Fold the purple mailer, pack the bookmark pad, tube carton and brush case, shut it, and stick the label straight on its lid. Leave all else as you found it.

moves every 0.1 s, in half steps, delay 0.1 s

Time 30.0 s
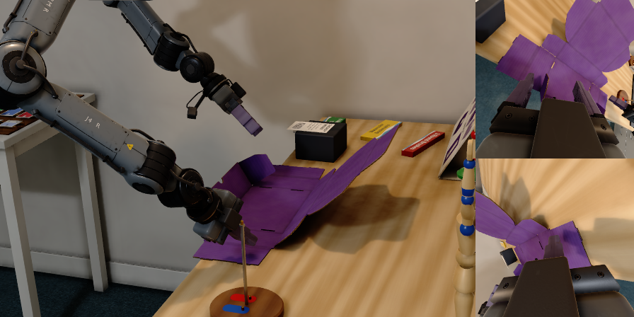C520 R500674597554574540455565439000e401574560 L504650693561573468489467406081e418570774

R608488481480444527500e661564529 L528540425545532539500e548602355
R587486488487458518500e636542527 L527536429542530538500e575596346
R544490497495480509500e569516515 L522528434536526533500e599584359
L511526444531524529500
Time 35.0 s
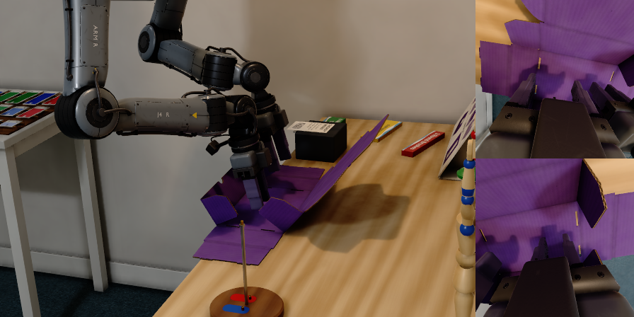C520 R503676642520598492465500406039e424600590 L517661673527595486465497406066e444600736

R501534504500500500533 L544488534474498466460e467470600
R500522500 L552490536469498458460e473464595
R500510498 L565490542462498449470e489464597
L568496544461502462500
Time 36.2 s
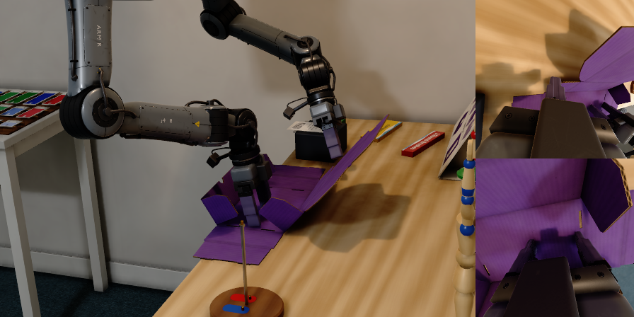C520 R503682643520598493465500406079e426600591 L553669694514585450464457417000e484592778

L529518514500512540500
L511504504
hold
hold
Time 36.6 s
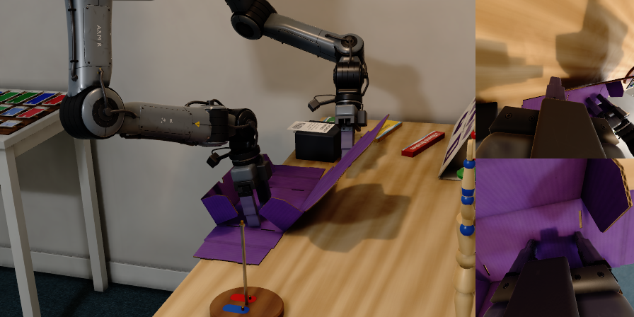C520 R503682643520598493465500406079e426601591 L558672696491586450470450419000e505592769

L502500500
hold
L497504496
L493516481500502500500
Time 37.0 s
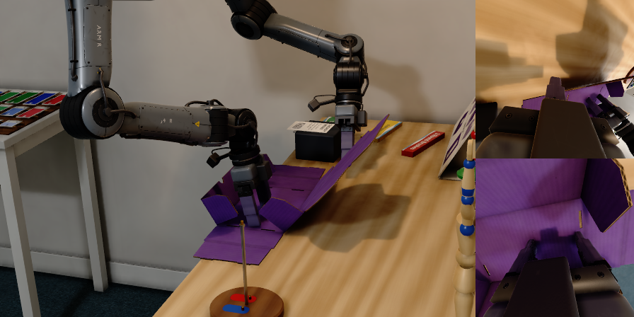C520 R503682643520598493465500406079e426601591 L559672696491586450470450419000e505592769

L486528466
L483534458
L478528465502500500500
L466504489503498493500
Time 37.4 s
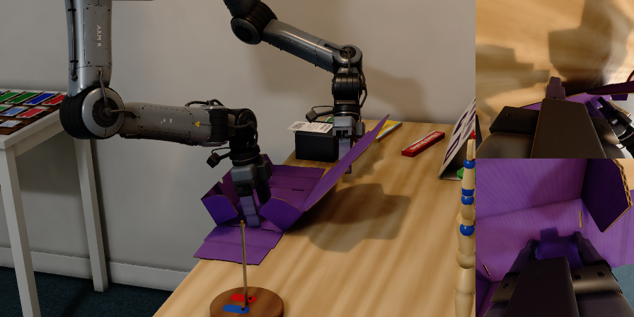C520 R503682643520598493465500406079e426601591 L556678689490586450469450419000e505594764

L455484511504496489500
L452480516506496489500
L452482504506496489500
L448482494506496489500
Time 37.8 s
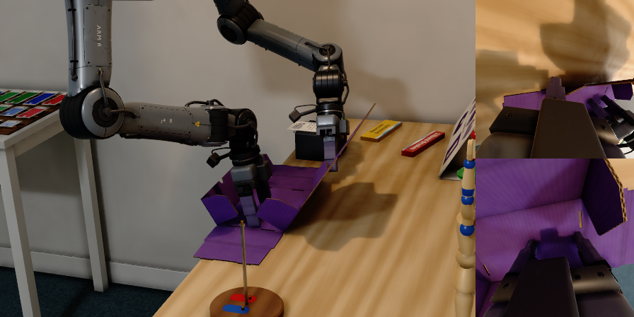C520 R503682643520598493465500406079e426601591 L547675690498589454468456416000e496595770

L445486486504496489500
L448492480504496489500
L450498476506496489500
L453504469506496489500
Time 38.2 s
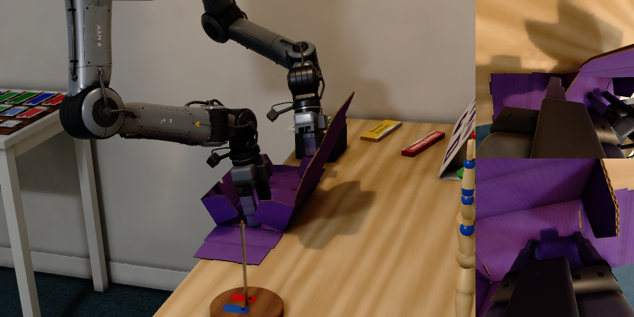C520 R503682643520598493465500406079e426600591 L536671687507590458467462414000e485594775

L458506466506496489500
L471506468506498489500
L481506469506498489500
L487508468506498489500
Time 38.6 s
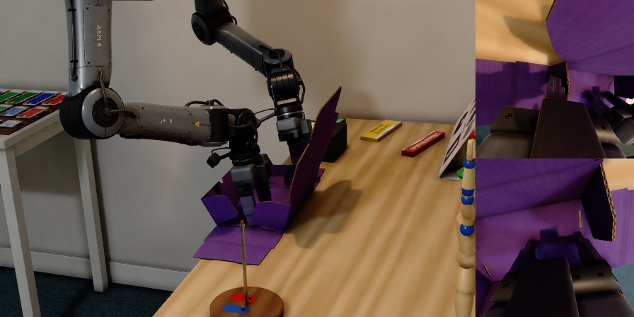C520 R503682643520598493465500406079e426601591 L528672681516591462466469411000e477595774

L490512465506498489500
L496514464506498489500
L505516465508498489500
L511520468508500489500
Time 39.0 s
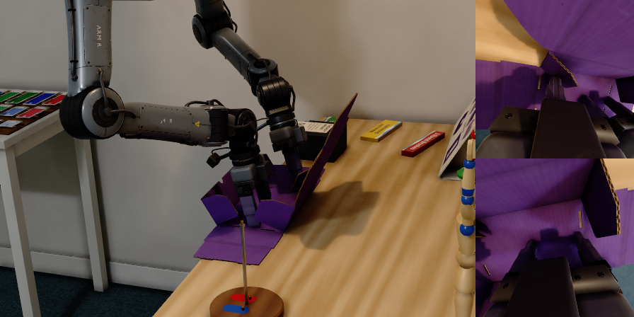C520 R503682643520598493465500406079e426601591 L527675673524592468466477409000e478597770

L506510475507500491500
L485476494
L465440510
L458418519
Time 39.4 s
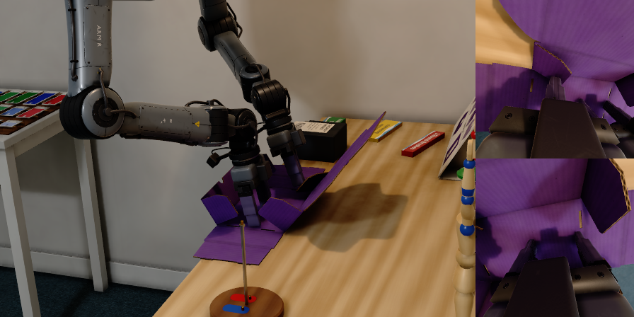C520 R503682643520598493465500406079e426601591 L526673670529591471465482408000e481599767

L463414520497502494500e517470554
L476436528489506480500
L490464538481512467500
L498484549475514455500
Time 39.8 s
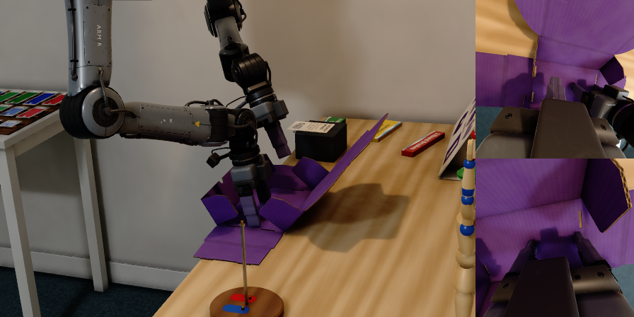C520 R503682643520598493465500406079e426600591 L519657675536586465460480410000e485592779

L502494552469516448500
L501498555469518446500
L501496555469518446500
L496496553469518446500
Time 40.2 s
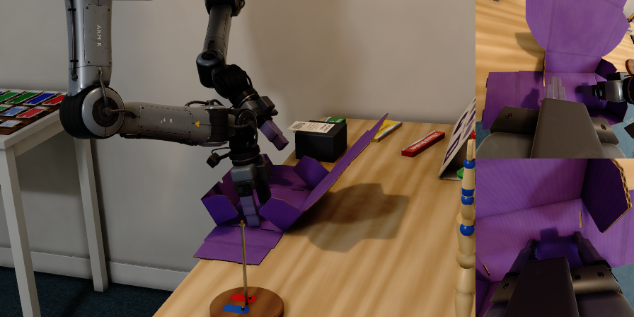C520 R503682643520598493465500406079e426600591 L519655686558558443442480421000e486582792

L494496552469518446500
L491498548469520446500
L489500546467518446500
L486504541467518446500
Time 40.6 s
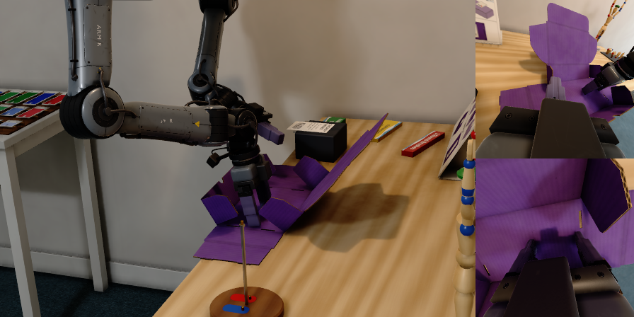C520 R503682643520598493465500406079e426600591 L518655698564517425425491434000e481581794

L478516540475512455500
L475540547491488479500e410546433
L468566554505462505500e394532434
L462586551511448518500
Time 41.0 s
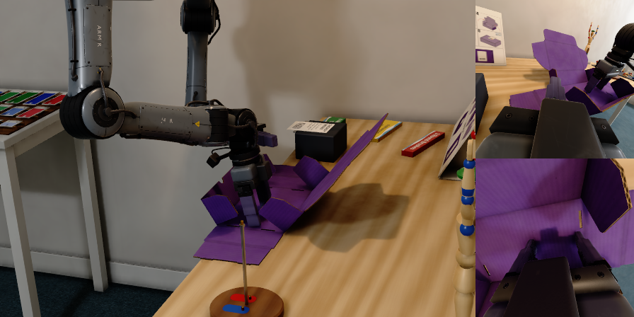C520 R503682643520598493465500406079e426600591 L513661708566492425425501434000e468591781

L462596542514444522500
L458604539514444522500e412526366
L459592537511450520500e440520364
L473554519506470515500e475510417
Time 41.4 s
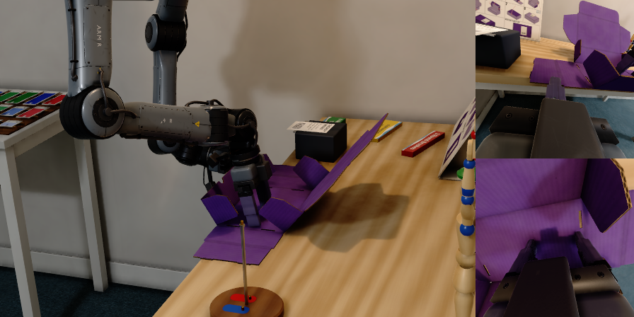C520 R503682643520598493465500406079e426601591 L504682717590509457457500410000e446597758

L493518507e496502474
L505504505e500500498
hold
hold
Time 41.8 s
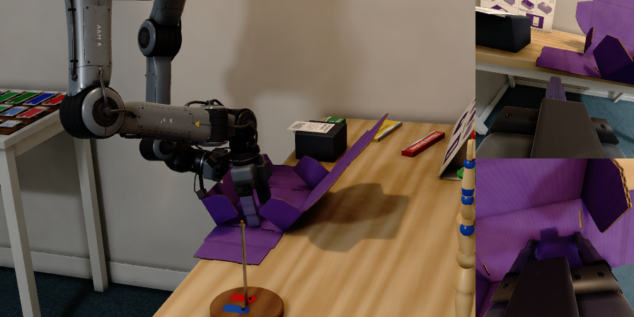C520 R503682643520598493465500406079e426600591 L502686719592514465464500407000e443598747

hold
L519510495
L539518488
L546514483
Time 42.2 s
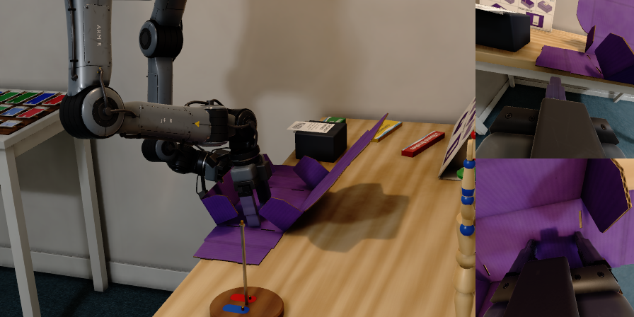C520 R503682643520598493465500406079e426600591 L505687718593514465464500407000e444599746

L541502487
L525474494500512500500
L510446496498524500500
L495436495497534507500
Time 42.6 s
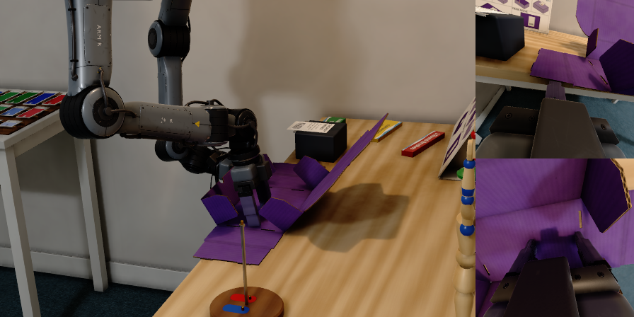C520 R503682643520598493465500406079e426600591 L513685715590513459459500409000e449600751

L493434481496540515518
L496438476498542523500
L500444474501540530540e605426623
L512448472504532540500
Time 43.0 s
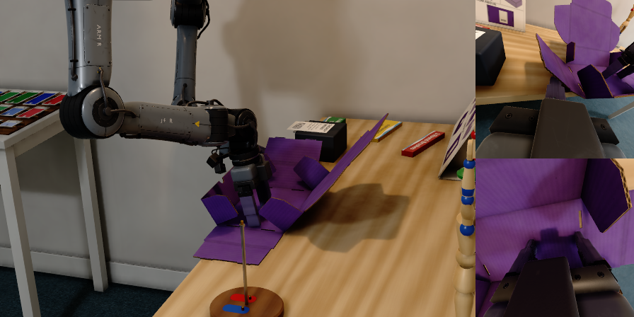C520 R503682643520598493465500406079e426600591 L512671711573524436436491424000e461588784

L520454471507522543500
L527458467511510541500
R498508498 L533460464512502539526
L534466462514498534500
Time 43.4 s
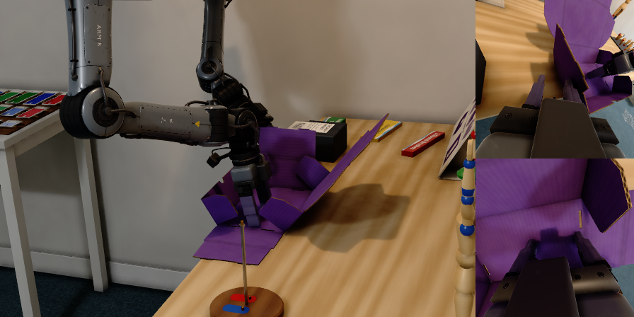C520 R503682643520598493465500406079e426600591 L517662704553548430432475431047e481572801

L536470462513498530500
L538474460513498528500
L537480464510500523482
L525502492494506499500
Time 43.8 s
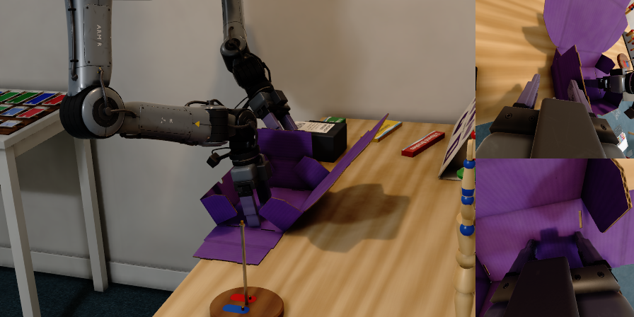C520 R503682643520598493465500406079e426600591 L525655696541565437440467427058e491567803

L514526524478512475460
L497540535472516464500
L493544532471518460460
L485548531475512455463
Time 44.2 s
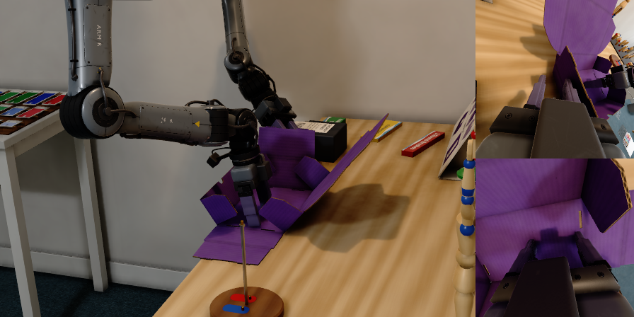C520 R503682643520598493465500406079e426600591 L527661700544547424428469438030e490569802

R498500498 L479552532479504455500
R498458498 L481558531487490456500
R500418500 L493554530492478461500
R500436498e475500506 L493534517496482476500
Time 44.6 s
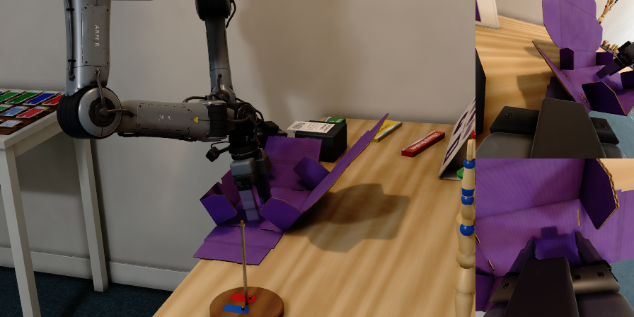C520 R503675643520598493465500406079e425600590 L524673707557520420421487441000e478584791

R500478500e482504513
Re488504516
hold
R499500496500500500514e492504515 L500502498
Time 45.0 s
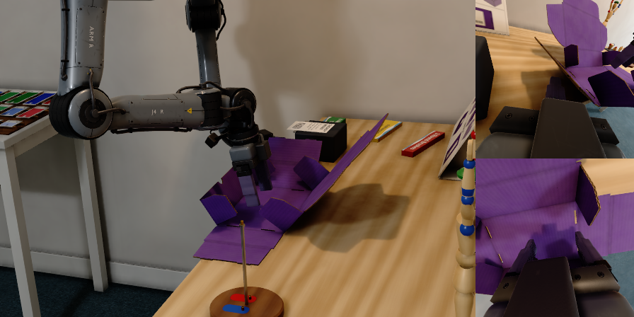C520 R503670643520598493465500406079e421601593 L524675709562515423423492436000e471590783

R499478492500496500500e485502510
R494448489498488500500
R495446481496472503500
R497466480497450505500
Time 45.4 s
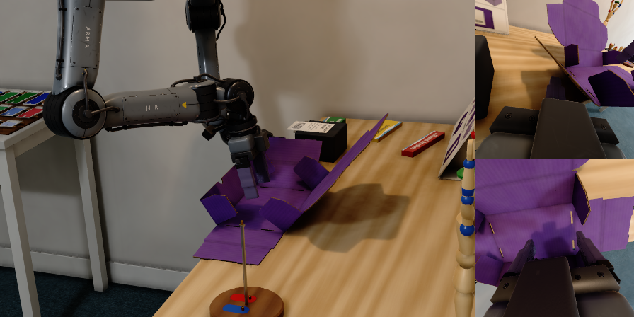C520 R502663641520598494472499404091e418601594 L524676709562515423423491436000e471590783

R494484487497438505500
R494490487497436505500
R495490481497436505500
R493492481497434505500
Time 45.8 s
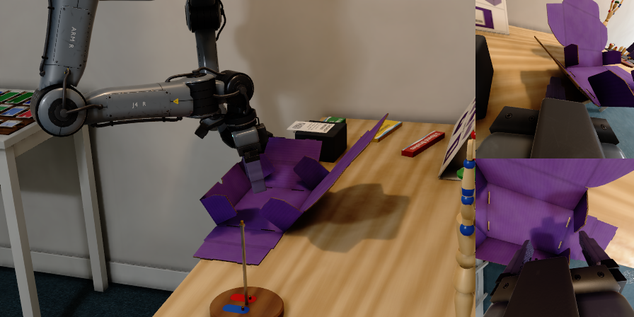C520 R501659637518598500518497402093e408601602 L524676708562515423423491436000e471590783

R491494481497434505500
R490494477497436505500
R492494477497436505500
R492494477497434505500
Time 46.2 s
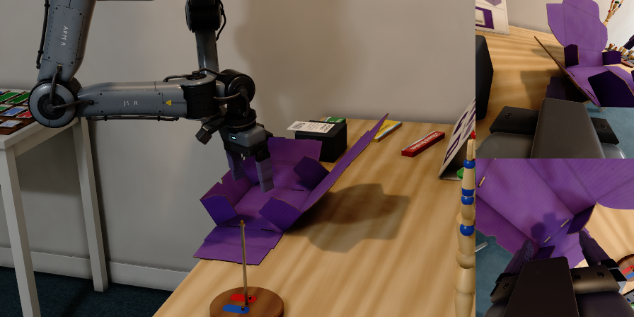C520 R499657632513599506563496422093e403601619 L524676708562515423423491436000e471590783

R490494477495434505500
R490494477495436505500
R493494481497452505500
hold
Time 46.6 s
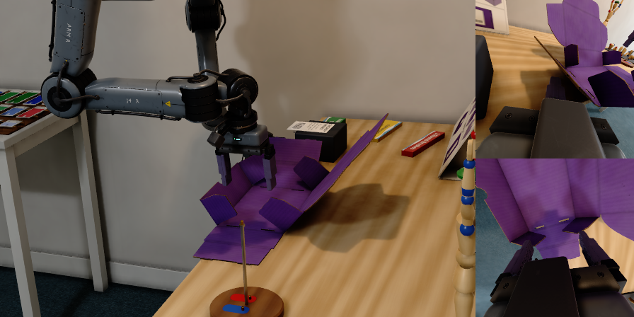C520 R497656627506600507592497460093e407601635 L524676708562515423423491436000e471590783

R500500498500496500500
hold
hold
R498512500
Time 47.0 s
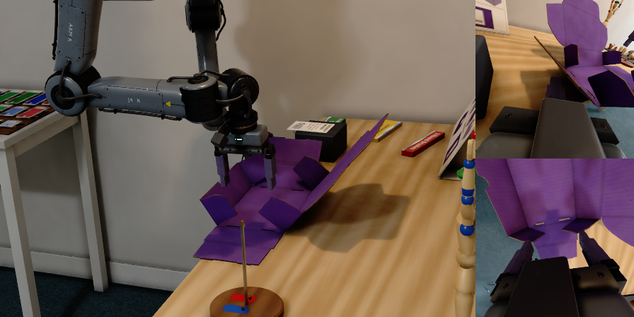C520 R497656627505600508594498465093e409600638 L524676708562515423423491436000e471590783

R494532499500502502500
R492536499501500504500
R492524501501500504475
R495516507
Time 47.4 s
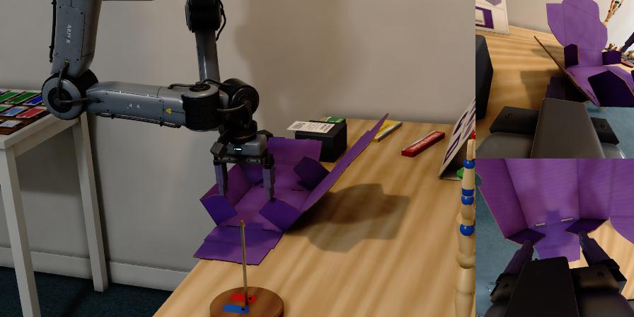C520 R496661627504600508594499465093e408601633 L524676708562515423423491436000e471590783

R495516507503500504460
R495520507503498506460
R500524510503500506460
R503526508501500504460
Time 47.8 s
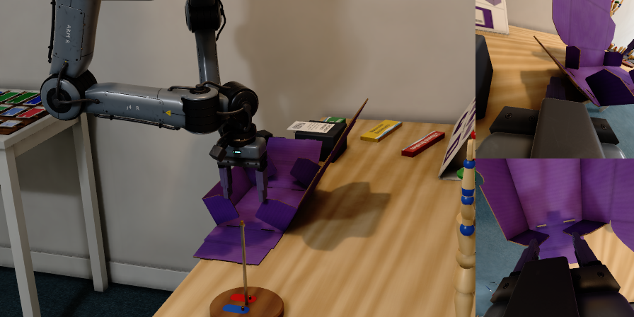C520 R495663628503600508594500465060e407601632 L523676708562515423423491436000e471590783

R505526507500500500462
R506524509500500498500
R503522508500500500488
R503518506
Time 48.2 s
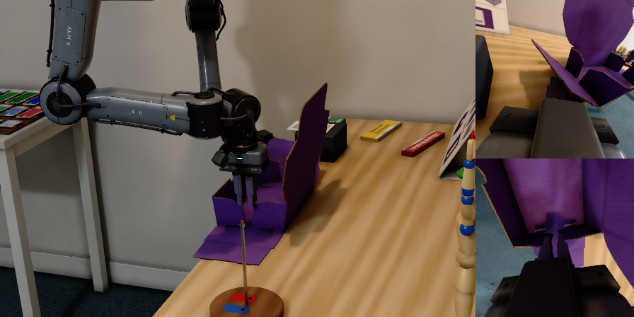C520 R496667629503600508594500465010e408602627 L524676708562515423423491436000e471590783

R503518506
R504518512
R507518521
R508518525
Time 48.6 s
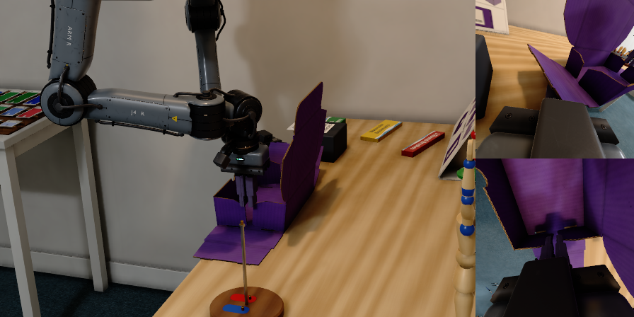C520 R497668631503600508594500465009e408602626 L523676708562515423423491436000e471590783

R506518525
R505516517
hold
hold
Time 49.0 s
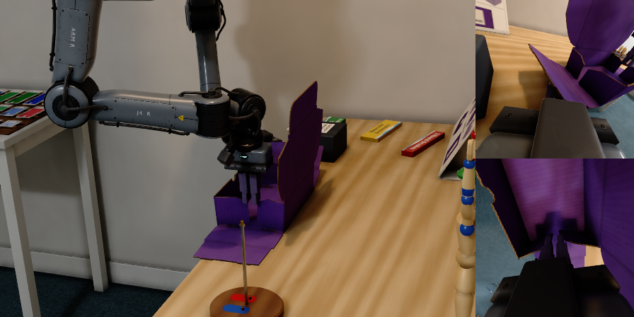C520 R498668635502600508594501465011e410603624 L524676708562515423423491436000e471590783

L502494498500502502500
R500520500 L502476486502512514500
R500526500 L503456471504522528518
L511448468508518537500e580430568
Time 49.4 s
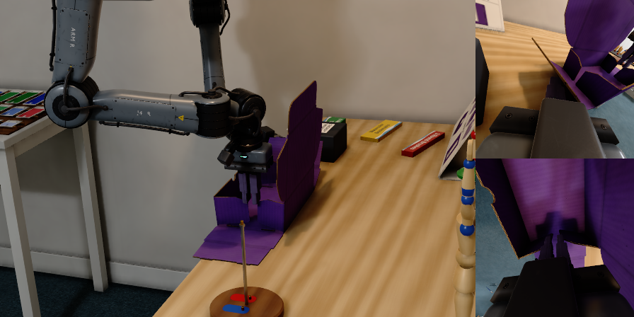C520 R498668635502600508594501465011e411603624 L524673707556521420421486441000e474587787

L517448467513506541540e570434556
R496528503500500498500 L515450467519496542500e554440544
L507454470525488541540e540448532
L501456465529484540540
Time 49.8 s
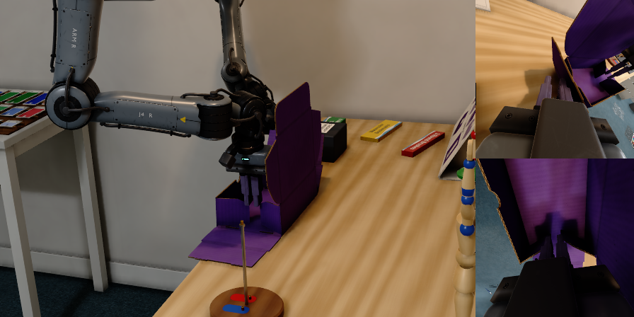C520 R499670635503600508594500465010e411603622 L527662700545545423427470439024e489573800

L496462460531484540539
R494516501 L490476449526486534500
L482496436522490525500
L477516429516494514500
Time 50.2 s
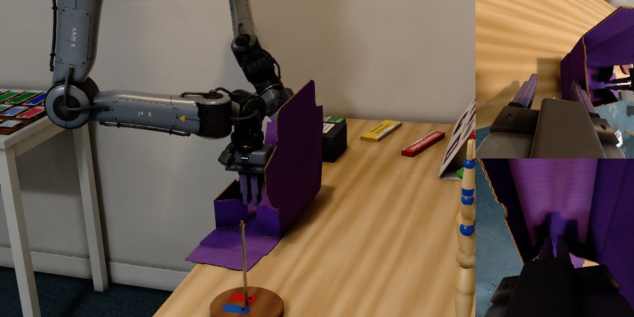C520 R499669635503600508594500465011e410603622 L527655692538571440444466425070e495568802

L487524441509496505500
L491522471
hold
hold
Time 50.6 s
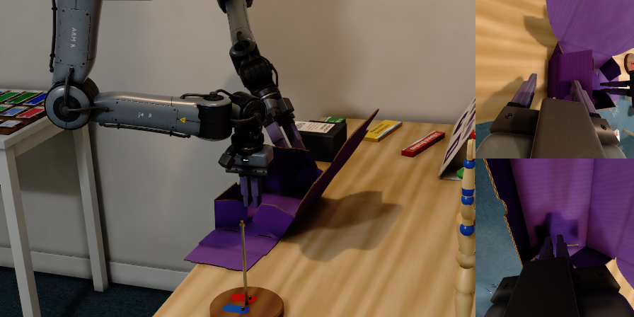C520 R499670635503600508594500465011e411603621 L524658681536575445446468422070e493579793

hold
L507490517493514491470
L512482535481528483460
L511498543472528476460
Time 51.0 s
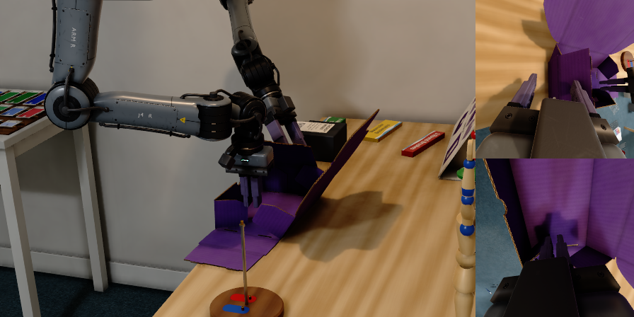C520 R499670635503600508594500465011e411603621 L525656684535571439439467427070e494577795

L511520541467520471460
L509534533466518467460
L506542527470516462460
L504548524473510460468
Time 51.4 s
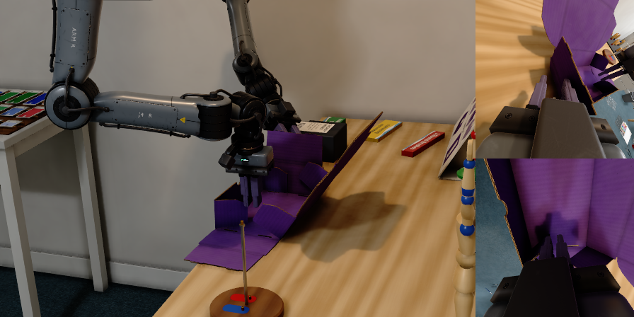C520 R499670635503600508594500465011e411603621 L528661692536546419421468447030e493572799

R496512499 L500552522475504457500
R494506489500502500500 L504556526481490458500
R492500477 L506554527488478463500
R481490469500502502500 L501534518495482479500
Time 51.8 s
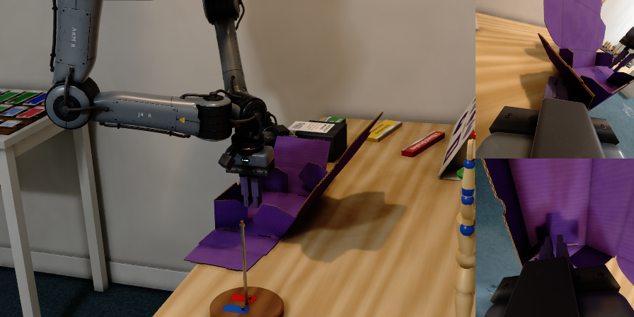C520 R499670633503600508593500464011e411603622 L529673697549519415415486449000e484586788

R471480468502504502500 L499512506
R466476477502504502500
R457474485500504502500 L502500502502498500500
R450476490
